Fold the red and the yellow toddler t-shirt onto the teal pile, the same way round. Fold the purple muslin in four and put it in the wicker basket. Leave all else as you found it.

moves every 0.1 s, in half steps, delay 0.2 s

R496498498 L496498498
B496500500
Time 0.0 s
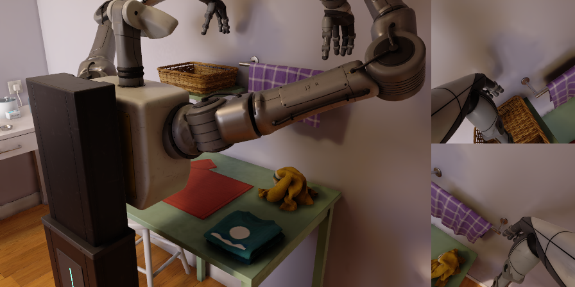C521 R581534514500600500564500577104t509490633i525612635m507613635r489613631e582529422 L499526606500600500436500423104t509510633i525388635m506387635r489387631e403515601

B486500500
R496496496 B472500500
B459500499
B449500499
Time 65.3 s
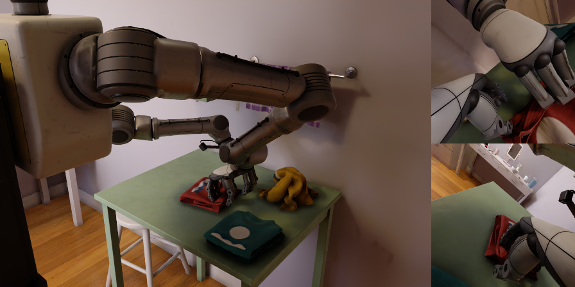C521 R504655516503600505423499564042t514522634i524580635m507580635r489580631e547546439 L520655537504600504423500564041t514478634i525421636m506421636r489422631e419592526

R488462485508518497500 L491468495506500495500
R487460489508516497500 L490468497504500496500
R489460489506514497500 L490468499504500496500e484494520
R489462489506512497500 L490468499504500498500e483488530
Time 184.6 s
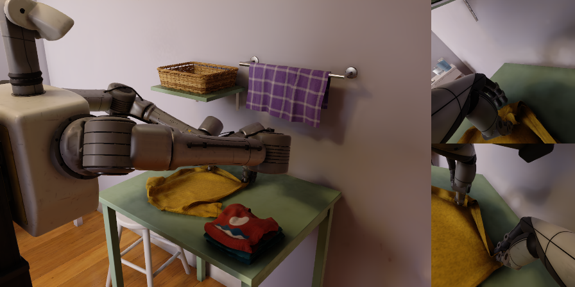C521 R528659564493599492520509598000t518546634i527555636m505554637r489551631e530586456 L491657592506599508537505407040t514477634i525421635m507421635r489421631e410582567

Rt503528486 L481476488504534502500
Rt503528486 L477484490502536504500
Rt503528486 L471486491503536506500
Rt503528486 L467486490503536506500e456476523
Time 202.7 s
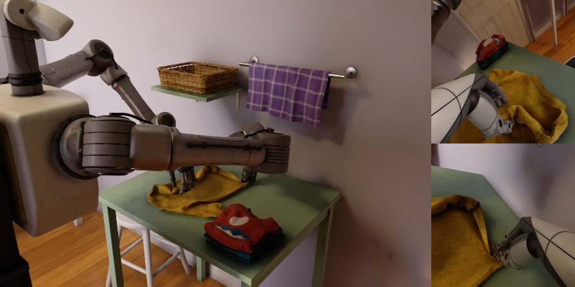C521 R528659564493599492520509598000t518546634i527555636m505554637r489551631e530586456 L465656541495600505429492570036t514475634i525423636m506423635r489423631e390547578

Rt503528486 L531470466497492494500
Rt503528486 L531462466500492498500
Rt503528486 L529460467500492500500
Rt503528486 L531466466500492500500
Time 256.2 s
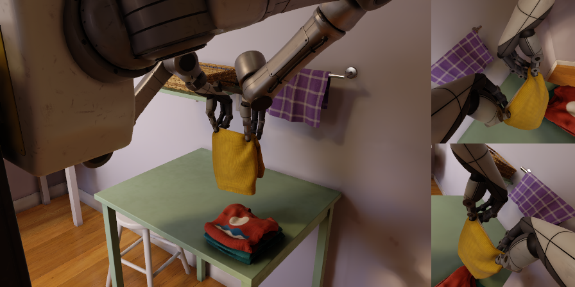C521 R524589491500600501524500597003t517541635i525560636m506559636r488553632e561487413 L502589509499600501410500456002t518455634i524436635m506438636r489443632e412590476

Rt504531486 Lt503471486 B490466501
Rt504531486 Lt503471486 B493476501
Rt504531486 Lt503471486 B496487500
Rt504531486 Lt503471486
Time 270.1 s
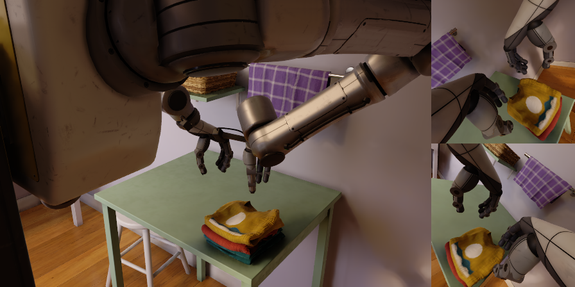C521 R521607457499600500526500597038t514523634i525578635m507578635r488578631e577510392 L496607478500600500409500458038t514476634i525422635m506422635r489422631e402600444

B529554498
B531556498
B531556498
R500498498 B530555498
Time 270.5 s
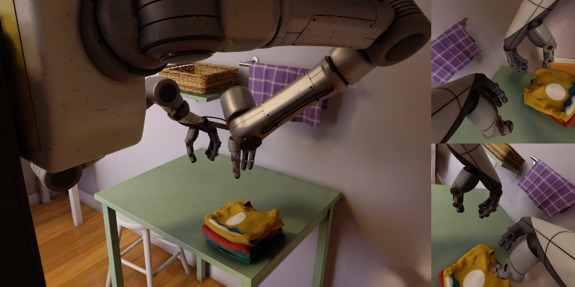C521 R513607479500600500526500597038t514523634i525578635m507578635r488578631e569510413 L487607500500600500409500458038t514476634i525422635m506422635r489422631e394600465

B528551498
B525545499
B521537499
B515527499
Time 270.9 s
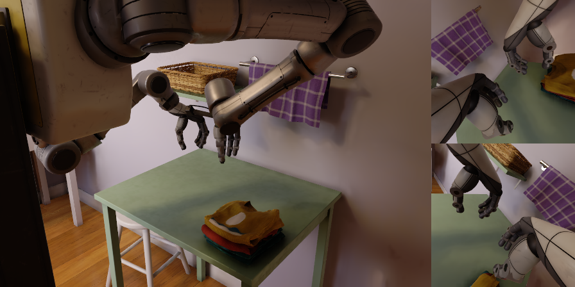C521 R503607503500600500527500596038t514523634i525578635m507578635r488578631e559510436 L478607525500600500409500459038t514476634i525422635m506422635r489422631e384600490

B509516499
hold
hold
hold
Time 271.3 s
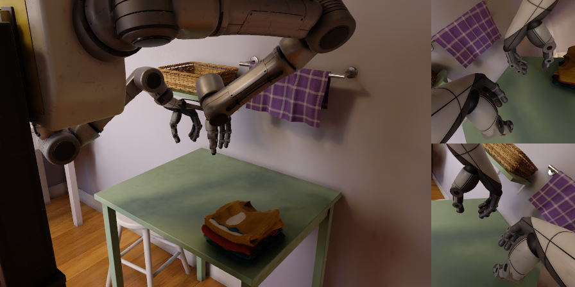C521 R498607516500600499527501596038t514523634i525578635m507578635r488578631e554509449 L473608538500600499409500459038t514476634i525422635m506422635r489422631e380600503

hold
hold
hold
hold
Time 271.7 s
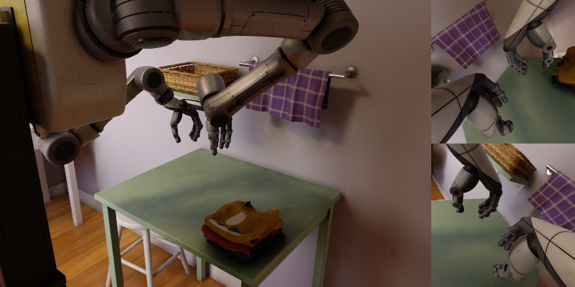C521 R499607515500600500527500596038t514523634i525578635m507578635r488578631e554510449 L474607537500600500409500459038t514476634i525422635m506422635r489422631e380600503

hold
hold
hold
R510494497506502497500t500502500i500499500m500498500r500498500
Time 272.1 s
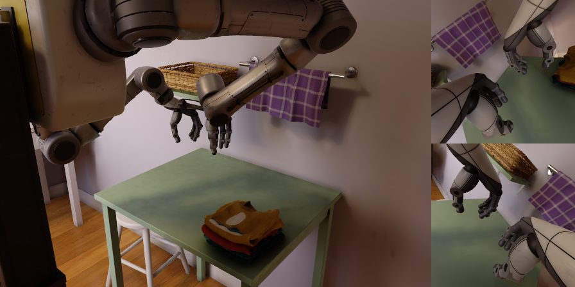C521 R498607516500600500527500596038t514523634i525578635m507578635r488578631e554510449 L473607538500600500409500459038t514476634i525422635m506422635r489422631e380600503

R522488496513504494500t500503500m500499500
R534482494521506492500t501510498i499495499m500497499
R544478493525508489500t500501500i500498500m500498500
R549474493529510489500t500504499i500498500e520516447
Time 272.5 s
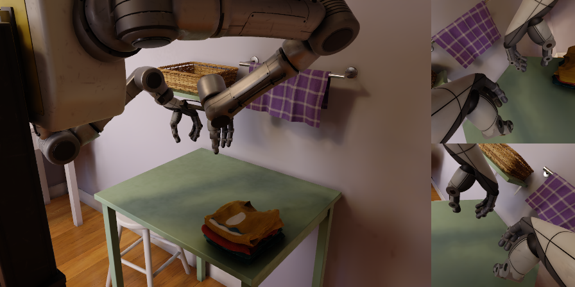C521 R501606516502600504528495596036t514525634i525577635m507577635r488576631e556511446 L473607538500600500409500459038t514476634i525422635m506422635r489422631e380600503

R552472494531510489500t499496501i500502501m500500501e517516450
R552472498529508489500t500502500i500499500
R550472500529508489500t499497501i500501500
R551468502529510489500
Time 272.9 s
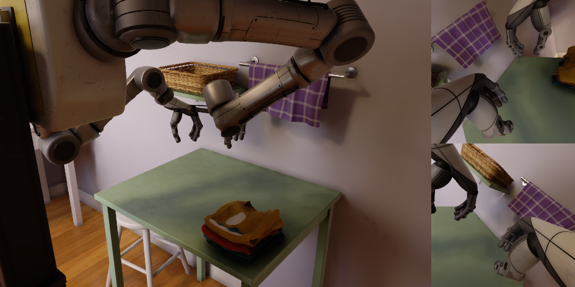C521 R512601515510597524533474591030t515529633i525575635m507575635r488576631e560514436 L473607537500600500409500459038t514476634i525422635m506422635r489422631e380600503

R551468502531510489500e508512463
R551468504531508487500
R551466504529508487500
R549468507529510487500
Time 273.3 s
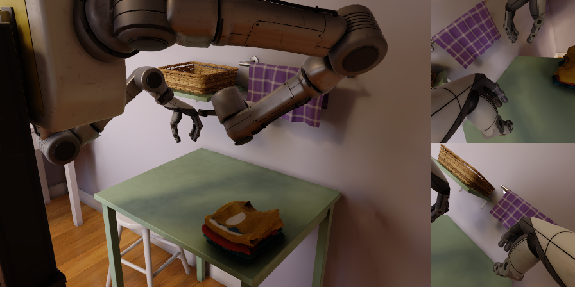C521 R523594517520588542536453581033t515527634i525576635m507575635r488576631e562517426 L474607537500600500409500459038t514476634i525422635m506422635r489422631e380600503

R547468509529508487500e500512486
R545468509529508485500e499510494
R543468509528508483500e498512498
R542468512526508481500
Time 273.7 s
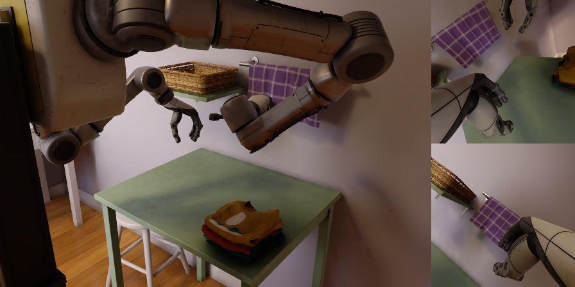C521 R535587519531575558535434567033t515526634i525576635m507575635r488576631e563520421 L473607537500600500409500459038t514476634i525422635m506422635r489422631e380600503

R540468514526508481500
R542466514526506483500
R542464515526506483500
R544464515526508481500e496510515
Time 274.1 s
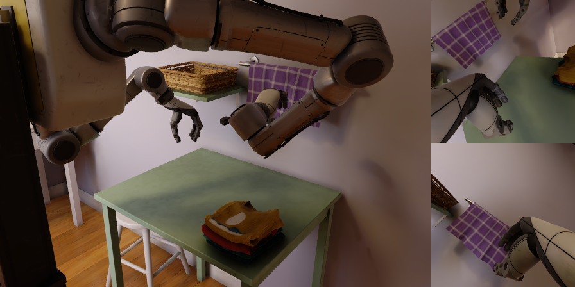C521 R544580521542560568529420553033t515526634i525576635m507575635r488576631e562522420 L474607537500600500409500459038t514476634i525422635m506422635r489422631e380599503

R544464517526508483500e494510521
R544462519526508483500e494512519
R542462519526508481500e492516521
R542460519526508481500e491514527
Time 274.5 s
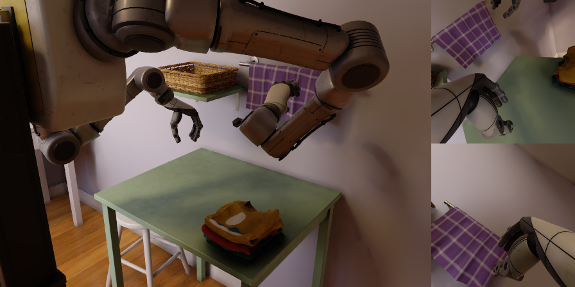C521 R555571526553538576520407532033t515526634i525576635m507575635r488576631e562524422 L474607537500600500409500459038t514476634i525422635m506422635r489422631e380600503

R545458521526508483500
R538462520525506485500
R532470517519506488500
R524474513515504490500
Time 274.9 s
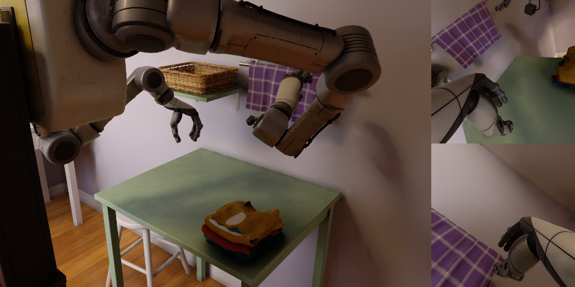C521 R566562530561515578508401513033t515526634i525576635m507575635r488576631e560526426 L474607537500600500409500459038t514476634i525422635m506422635r489422631e380600503

R517480508511502493500
R506490503506502495500
hold
hold
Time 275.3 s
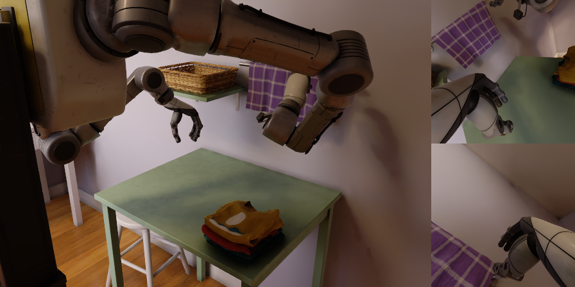C521 R571557533563502577501400501033t515526634i525576635m507575635r488576631e559528429 L474607537500600500409500459038t514476634i525422635m506422635r489422631e380600503

hold
R498496500
L500498500t500499500i500501500m500501500r500502500
L512494499501504494500t500498500m501500500
L526490497505508489500t501491499i500504500m500502500
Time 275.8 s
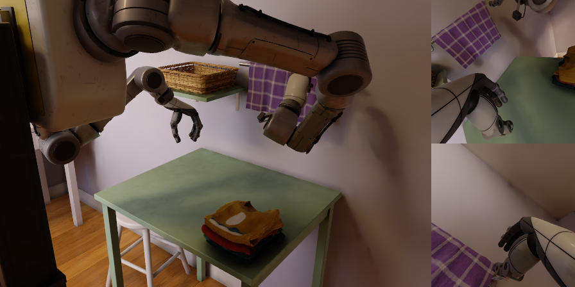C521 R572556534564500577500400500033t515526634i525576635m507575635r488576631e559529430 L474607537500600500409500459038t514476634i525422635m506422635r489422631e380600503

L544484497508512483500t500499500i500499500m500499500
L556478498510516477500t500495499i500503500m500502500
L560474497511518473500t499503500i500499500m500501500
L558472496511518473500
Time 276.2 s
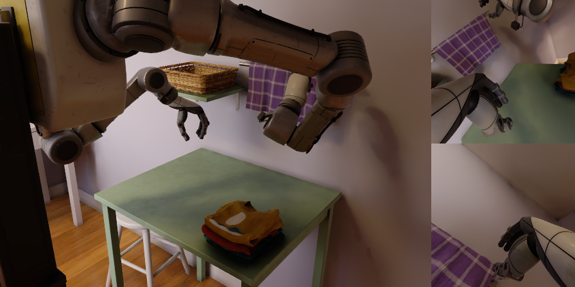C521 R572556534564500577500400500033t515526634i525576635m507575635r488576631e559529430 L481605537509600504407510465032t515472634i525424635m506423635r489424631e382599503

R496498498 L556470496511516473500i500499500
L558468496511514471500e515496508
L558466496511512471500e515496508
L556462496511510471500e515496508
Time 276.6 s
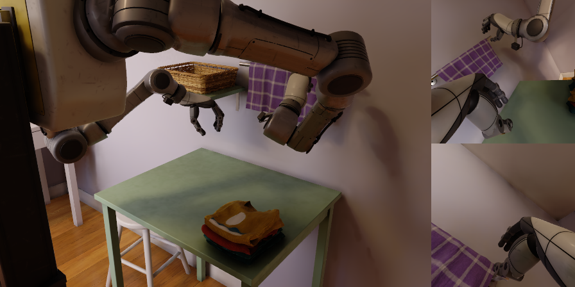C521 R572556534564500577500400500033t515526634i525576635m507575635r488576631e559529430 L495599537529595509407530479033t515474634i525424635m507424635r489424631e385599504

L552458498511510469500
L548458501513508468500
L547458503513506468500
L547456503511502469500
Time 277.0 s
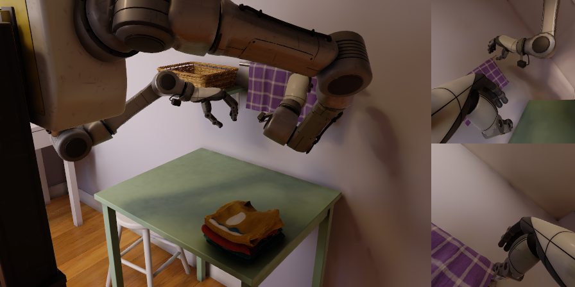C521 R572556534564500577500400500033t515526634i525576635m507575635r488576631e559529430 L508590537549586513414551489033t515474634i525424635m507424635r489424631e388598506

L539458504509500471500
L529464505507500475500e508492521
L521472504506502481500
L513478505505502487500
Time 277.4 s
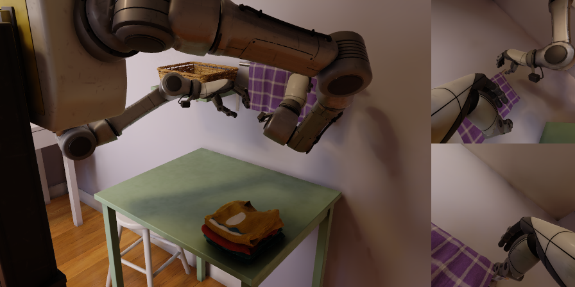C521 R572556534564500577500400500033t515526634i525576635m507575635r488576631e559529430 L519581538566573518427568495033t515474634i525424635m507424635r489424631e392597506

L504488502501500492500
hold
hold
hold
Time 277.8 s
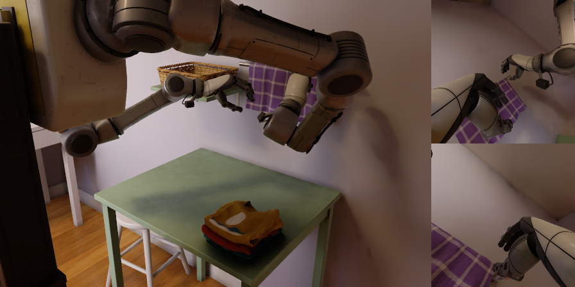C521 R572556534564500577500400500033t515526634i525576635m507575635r488576631e559529430 L522577539572566520433574497033t515474634i525424635m507424635r489424631e392596510

hold
L500494498502502498500
L509480487503504494500
L519462474502506486500e513490523
L530444460504510477500e516484534
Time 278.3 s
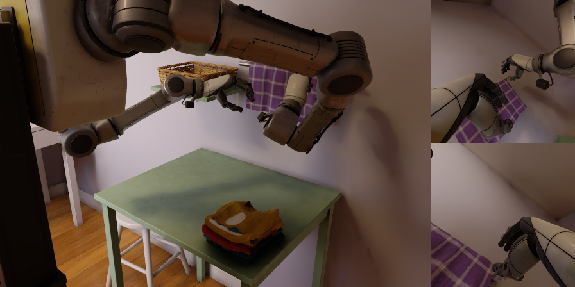C521 R572556534564500577500400500033t515526634i525576635m507575635r488576631e559529430 L522577538573566520433574498033t515474634i525424635m507424635r489424631e392596510

L535432450503514472500e519478546
L536424444500514466500e522472554
L532420442498512464500e523464562
L528424447496510462500e526456570
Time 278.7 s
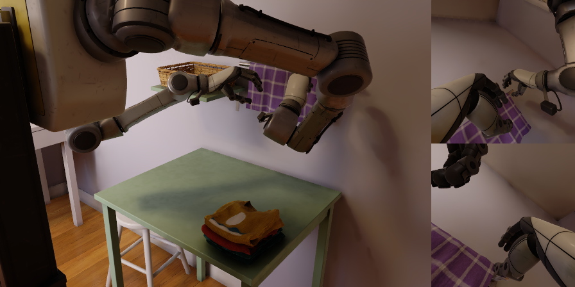C521 R572556534564500577500400500033t515526634i525576635m507575635r488576631e559529430 L528568532581556517442582503033t515474634i525424635m507424635r489424631e395594515

L523432455492506465500e527448578
L519448476489500469500e527440582
L514462496487492473500e527432584
L510482521486484479500e529430579
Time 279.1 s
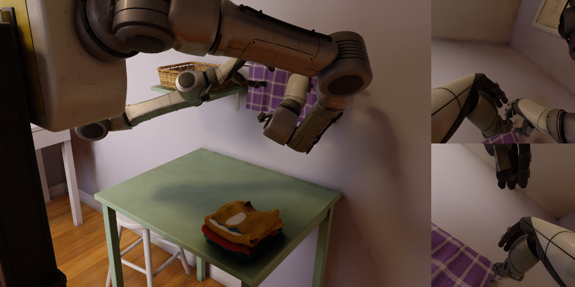C521 R572556534564500577500400500033t515526634i525576635m507575635r488576631e559529430 L536550519595531508468595504033t515474634i525424635m507424635r489424631e400587526

L507500549487474487500e528430571
L502512572489466493500e527430563
L492524591494460499500e522430558
L482528607498454502500e520432550
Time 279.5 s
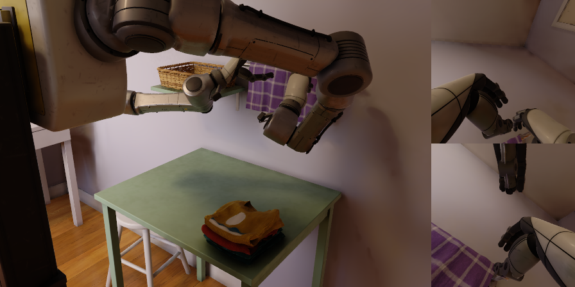C521 R572556534564500577500400500033t515526634i525576635m507575635r488576631e559529430 L540545524597518516483598492033t515474634i525424635m507424635r489424631e406573542

L472528614500450504500e519436542
L464524613504450504500e516440536
L457518607507452505500e515448529
L456510595507456505500e511454523
